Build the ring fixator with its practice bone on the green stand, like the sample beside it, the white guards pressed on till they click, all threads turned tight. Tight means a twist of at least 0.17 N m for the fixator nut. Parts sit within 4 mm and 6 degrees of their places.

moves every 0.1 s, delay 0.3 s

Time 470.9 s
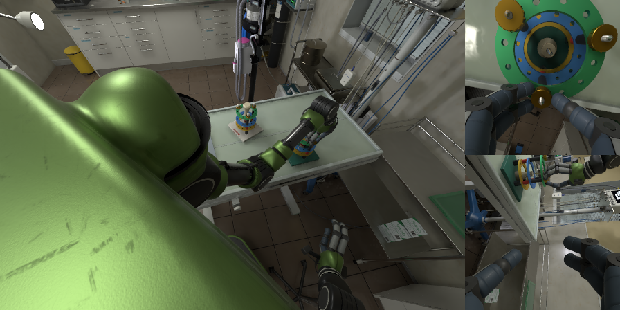C556 R583653274547517587509401515049t500466645i512533646m488533646e519644153 L599660374500600500591500540018t500518646i512483647m488484647e520636318 E552557

L499499500500556500500t500490497i500504498m500506498
L499499500500561499500t500491497
L499499500499562499500t500491497i500505498m500506498
L499499500499562500500i500506498m500507498
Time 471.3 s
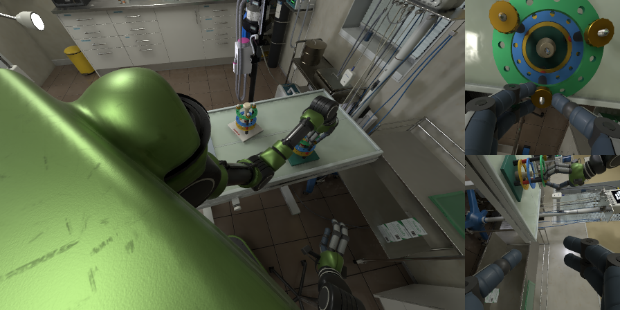C556 R583653274547517587508401515049t500466645i512533646m488533646e519644153 L599660374499600500598501522017t500518645i512484647m488485647e520635319 E552557

L499499499499562500500
L499499499499559500500t500494498i500504498m500505498
L499498499499544499500t500498499i500501499m500502499
L499498500499526500500t500501500i500499500m500499500
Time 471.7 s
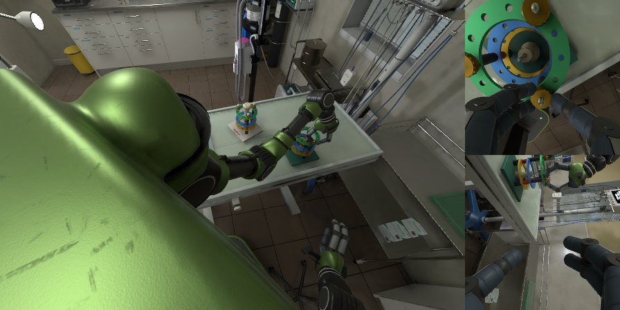C556 R583653274547517587508401515049t500466645i512533646m488533646e519644153 L599661374499600501587501450015t500517645i512484646m488485647e523629326 E552557

L499498500500511500500t500502500i500498500m500498500
Lt500503500i500497500m500497500
L499499499500501500500t500504500i500495500m500495500
Lt500507500i500494500m500491500
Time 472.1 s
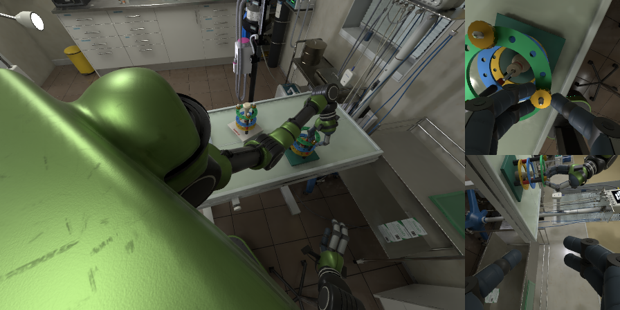C556 R583653273547517587509401515049t500466645i512533646m488533646e519644153 L599660373500600500546500411017t500518645i512484646m488485647e528621332 E552557

Lt500505500m500494500
Lt500503500
L499499499500496500500i500498500
L499499500500479500500
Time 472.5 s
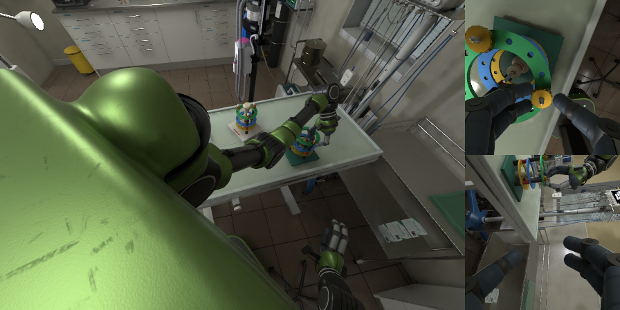C556 R583653273547517587508401515049t500466645i512533646m488533646e519644153 L599660373500600500543500410026t500522645i512479646m488480647e529620332 E552557

L499499500500459500500
L499499500500445500500
L499499499500440500500
L500499498501439499500
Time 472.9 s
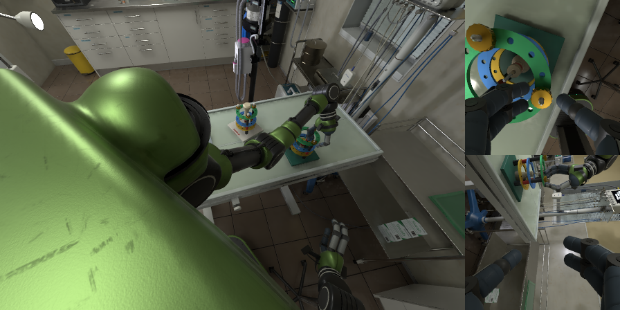C556 R583653273547517587509401515049t500466645i512533646m488533646e519644153 L599660374500600500555500416032t500525645i512476646m488476647e526623330 E552557

L500499498501439499500t500496500i500504500m500505500
L500500498501439499500t500495500m500506500
L500499499500441499500i500504500
L500499499500456499500t500495500i500504500m500506500
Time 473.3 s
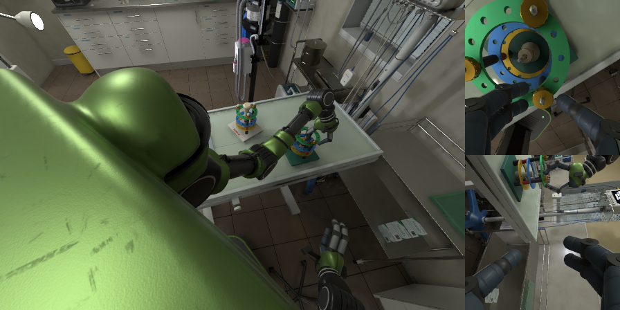C556 R583653273547517587508401515049t500466645i512533646m488533646e519644153 L599660374499600500597501474032t500525645i512476646m488476647e521633323 E552557

L500499499500474500500t500495500i500504500m500506500
L499500499500489500500t500495500i500504500m500506500
L499500499500500500500t500501500i500504500m500501499
L498500499500520500500t500501500i500504500m500500499
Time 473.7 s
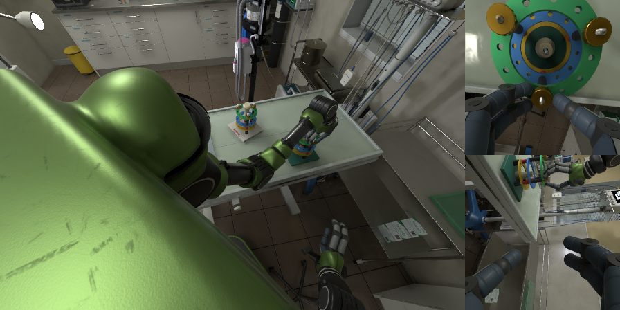C556 R583653274547517587509401515049t500466645i512533646m488533646e519644153 L600660374500600500593500537021t500520645i512481646m488483647e520636318 E552557

L498500499500541501500t500497499i500501500m500504499
L499499500500556500500t500492498i500502499m500506499
L499499500500561500500t500489496i500503498m500508498
L500499500500562499500i500505498
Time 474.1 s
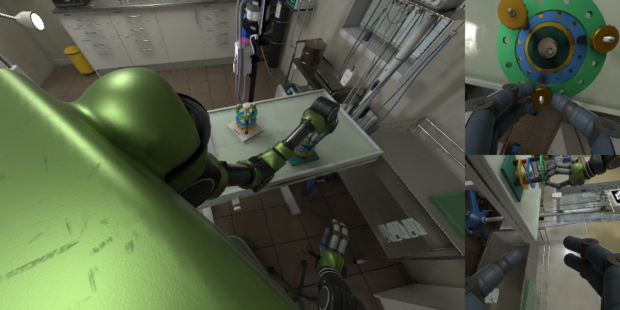C556 R583653274547517587509401515049t500466645i512533646m488533646e519644153 L599660374500600500596500530019t500520646i512484647m488484647e520636319 E552557

L499498500500562499500t500491497i500507498
L499498500499562499500i500507498m500506498
L499498500499559500500t500494498i500505498m500505498
L500498500499544500500t500498499i500501499m500502499
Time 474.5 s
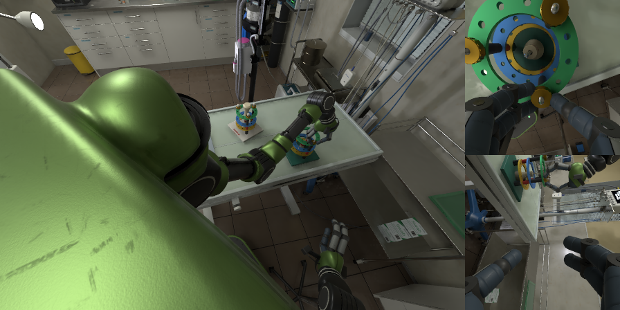C556 R583653274547517587509401515049t500466645i512533646m488533646e519644153 L599661374499600501595501467015t500517645i512483646m488487647e522631324 E552557

L500498499499526500500t500501500i500499500m500499500
L500498499499511500500t500502500i500497500m500498500
L499498500500501500500t500503500i500496500m500496500
L499499500500480500500t500504500i500495500m500496500
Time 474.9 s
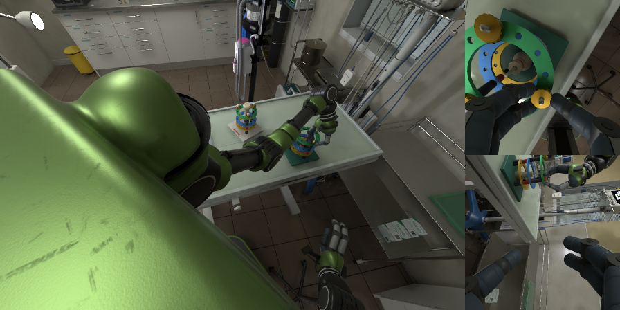C556 R583653274547517587508401515049t500466645i512533646m488533646e519644153 L599661373500600501549500413016t500518645i512483646m488487647e528621332 E552557

L499499500501459500500t500506500i500495500m500490500
L499499499500445500500t500504500m500491500
L499499499500440500500t500503500m500494500
L499499499500439499500m500498500
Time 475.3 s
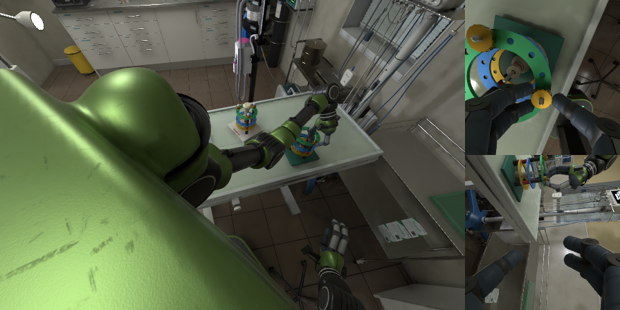C556 R583653273547517587509401515049t500466645i512533646m488533646e519644153 L600660374500600500555500416024t500521645i512479646m488482647e526623330 E552557

L499499499500438499500t500496500i500504500m500505500
L499499499501438499500
L500499498500442500500t500495500m500506500
L500499499501457500500t500495500i500504500m500506500
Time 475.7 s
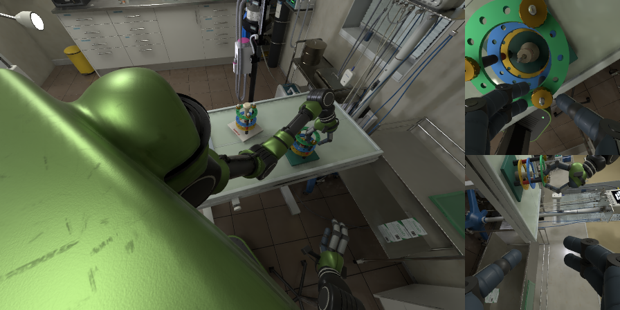C556 R583653273547517587508401515049t500466645i512533646m488533646e519644153 L599660374499600500596501474032t500525645i512476646m488475647e521633323 E552557

L500499499500474500500t500495500i500504500m500506500
Lt500495500i500504500m500506500
L499500499500500500500t500501500i500504500m500506500
L499500499500520500500t500501500i500501501m500501500
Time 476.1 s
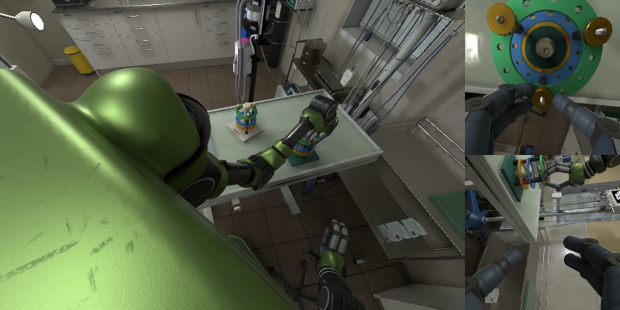C556 R583653274547517587509401515049t500466645i512533646m488533646e519644153 L600660374500600500595500532022t500520645i512481646m488481647e520636318 E552557

L499500499500541500500t500496498i500502499m500503498
L499500499500555500500t500491497i500503499m500504498
L499499500500561499500i500504498
L499498500500562499500t500491497
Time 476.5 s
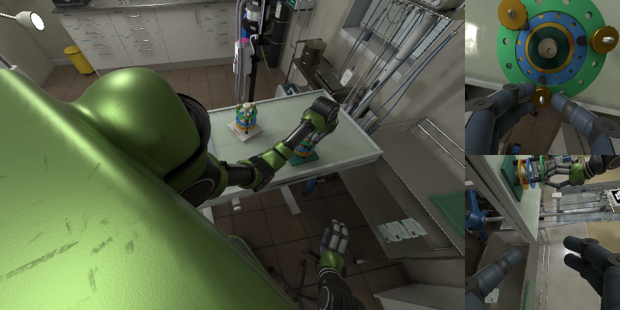C556 R583653274547517587508401515049t500466645i512533646m488533646e519644153 L600660374499600500596501529018t500519646i512484647m488486647e520635319 E552557

L499498501499562499500t500491497i500505498m500505498
L499499500499562500500i500506498
L499498500499559500500t500493498i500504499m500504499
L499498500499545499500t500498500i500501500m500501500
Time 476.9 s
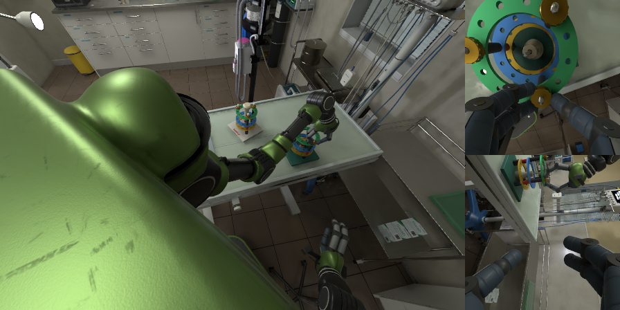C556 R583653274547517587509401515049t500466645i512533646m488533646e519644153 L599661373499600501591501459016t500517645i512484646m488486647e523629326 E552557

L499498500499527499500t500501500i500499500m500499500
L499499500500512500500t500502500i500498500m500498500
Lt500503500i500496500m500496500
Lt500504500i500495500m500496500
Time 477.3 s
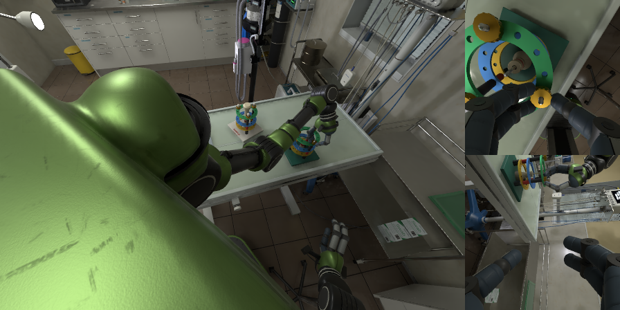C556 R583653274547517587509401515049t500466645i512533646m488533646e519644153 L599660373500600500549500413017t500518646i512483647m488486647e528621332 E552557

Lt500506500i500495500m500491500
Li500496500m500493500
Lt500502500m500495500
L499499500500497500500
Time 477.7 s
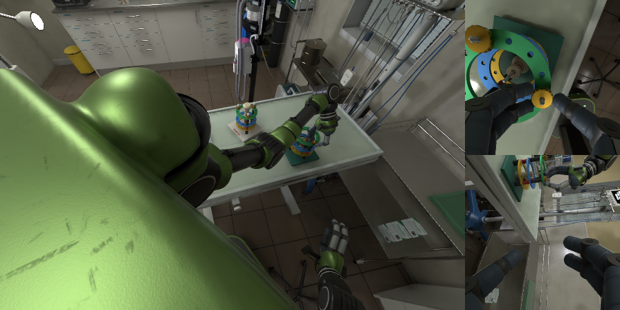C556 R583653273547517587509401515049t500466645i512533646m488533646e519644153 L599661373500600500543501410025t500522646i512479647m488482647e529620332 E552557

L499499500500479500500
L499499500500459500500
L499499499500445500500
L499499499500440499500
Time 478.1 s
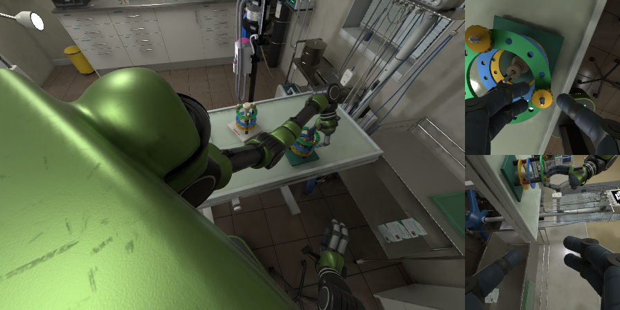C556 R583653273547517587508401515049t500466645i512533646m488533646e519644153 L599660373500600500544501410032t500525646i512476647m488476647e529620332 E552557

L500499499501439499500
L500499499501438499500
L500499498500438499500
L500499498500441499500t500495500i500504500m500505500
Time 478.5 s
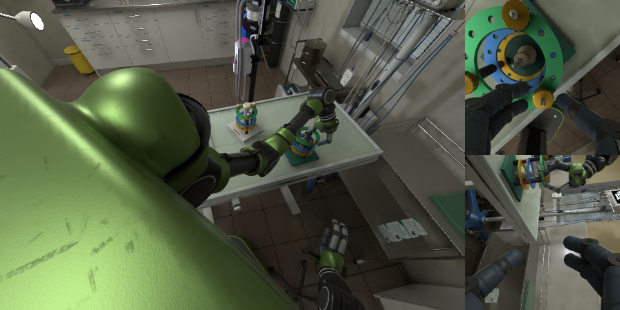C556 R583653273547517587508401515049t500466645i512533646m488533646e519644153 L599660374499600500590501456032t500525646i512476647m488476647e522631325 E552557

L500499499500457499500i500505500
L500499499501475500500t500494500i500505500m500505500
L499499499501489500500t500494500i500505500m500506500
L499500499t500494500i500505500m500505500
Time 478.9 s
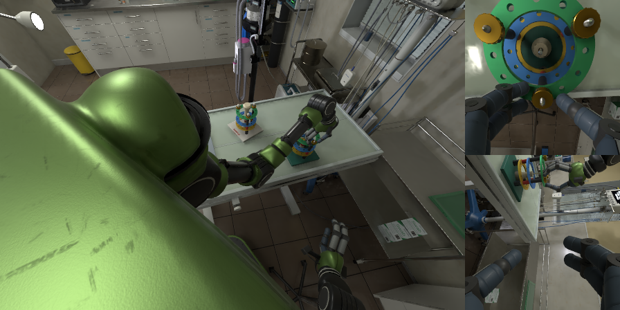C556 R583653274547517587509401515049t500466645i512533646m488533646e519644153 L599660374500600500596500528029t500523646i512478647m488477647e520636318 E552557

Lt500499500i500505500m500506500
Li500505500m500501500
Lt500494498i500503499m500504499
Lt500486495i500506497m500508497
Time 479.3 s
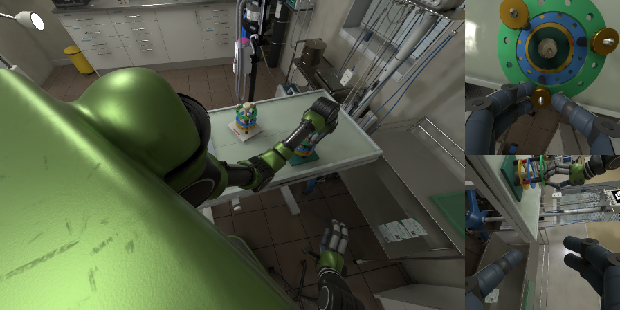C556 R583653274547517587509401515049t500466645i512533646m488533646e519644153 L600660374500600501591500542019t500518646i512483647m488483647e520636317 E552557

Lt500480492i500510495m500512495
L499499499500504500500t500480492i500512495m500513495
L498499499500523500500t500482492m500514494
L498499499500545501500i500513495
L498499500499561500500
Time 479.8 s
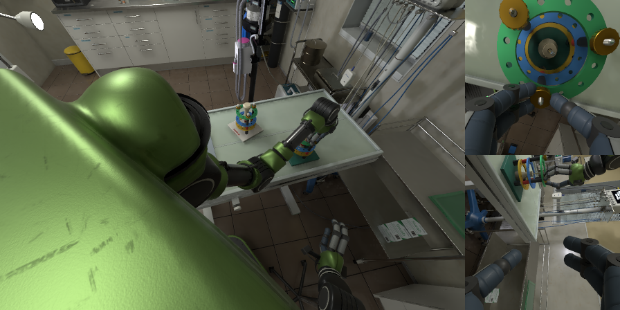C556 R583653274547517587509401515049t500466645i512533646m488533646e519644153 L600660374500600501591500542015t500517645i512484646m488484647e520636317 E552557

L499499500499567500500m500512495
L499498501499569499500m500509497
L499498500499566499500
L499498500499549499500
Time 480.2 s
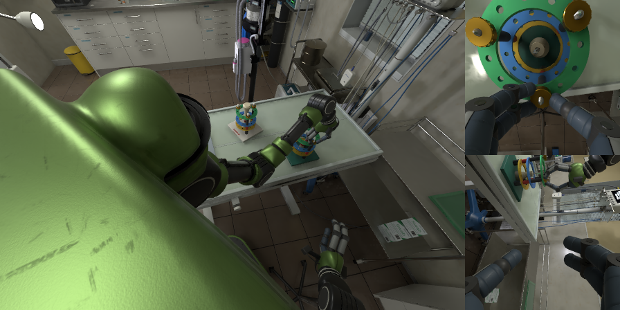C556 R583653274547517587509401515049t500466645i512533646m488533646e519644153 L599661373499600500598501481013t500516645i512484646m488487645e521633323 E552557

L499498500499529499500
L499498501500513499500
hold
hold
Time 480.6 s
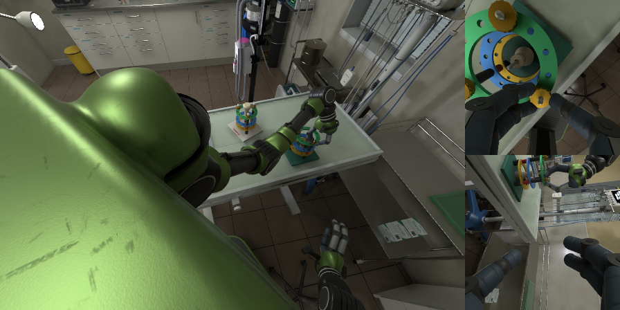C556 R583653274547517587509401515049t500466645i512533646m488533646e519644153 L599661373500600500568500427013t500515645i512484646m488487646e525625329 E552557

hold
Lt500488495i500511496m500507497
Lt500496499i500504499m500502499
Lt500501500i500499500m500499500
Lt500502500i500498500m500498500
Lt500503500i500497500m500497500
Lt500503500i500495500m500496500
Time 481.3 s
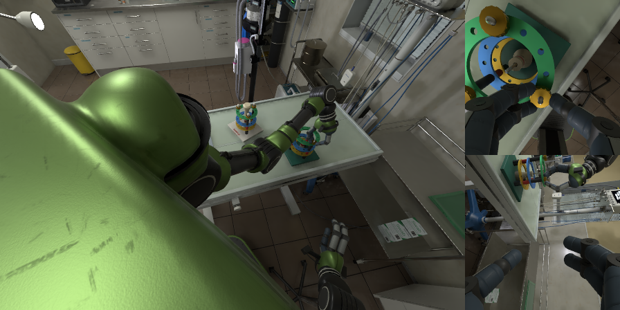C556 R583653274547517587509401515049t500466645i512533646m488533646e519644153 L599661373500600500565500424014t500516645i512484646m488487646e526624330 E552557

Lt500506500i500494500m500491500
Lt500506500m500491500
Lt500504500m500494500
hold
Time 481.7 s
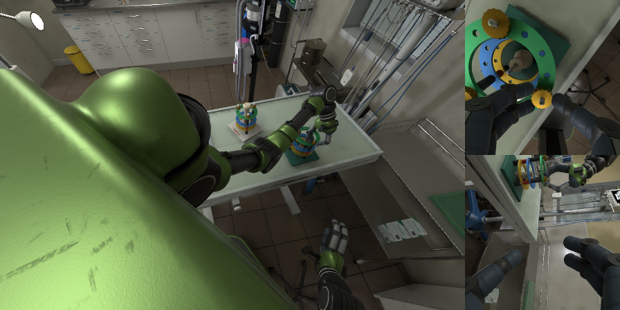C556 R583653274547517587509401515049t500466645i512533646m488533646e519644153 L599660374500600500565500424022t500520645i512480647m488483646e526624330 E552557

hold
hold
L499500499500496500500
L499500499500477500500m500500501
L499500499500455500500
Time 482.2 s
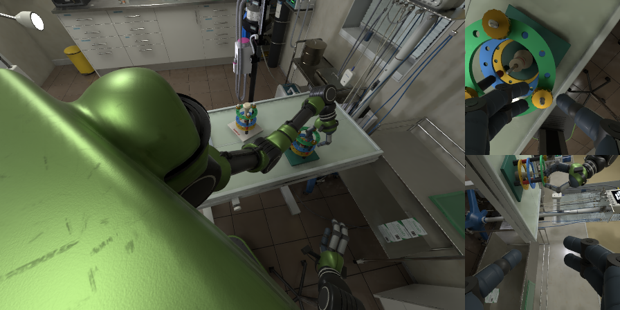C556 R583653273547517587508401515049t500466645i512533646m488533646e519644153 L599660374500600500565500424032t500525645i512476646m488476646e526624330 E552557

L499499499500439500500
L499499499500434500500
L500498499500432499500
L500499499501436499500t500496500i500504500m500505500
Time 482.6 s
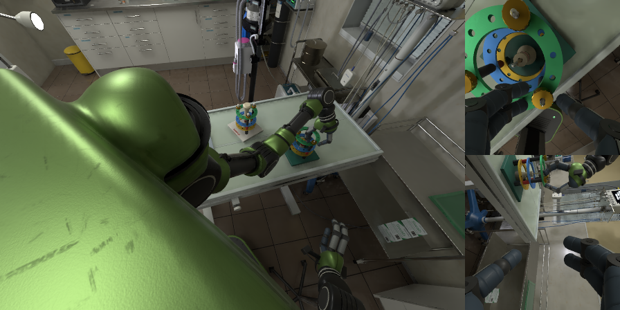C556 R583653273547517587509401515049t500466645i512533646m488533646e519644153 L599661374499600500591501458032t500525645i512476647m488476647e522630325 E552557

L500499499501452499500t500495500i500505500m500506500
L500499499501472499500t500495500m500506500
L500499499500488500500t500495500i500505500m500506500
Lt500495500i500505500m500506500
